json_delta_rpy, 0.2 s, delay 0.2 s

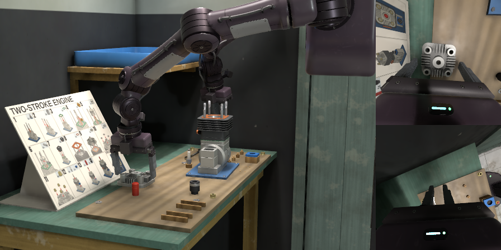R 515 -400 135, -9 -28 -96, -95 31 0, 22. L 614 134 47, -1 -21 -98, -100 2 0, 106. Base. Camera -92 1596 475, 34 -92 -17, -94 -35 0

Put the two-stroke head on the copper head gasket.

{"left": {"position": {"x": 0.3, "y": -0.8, "z": -4.4}}}
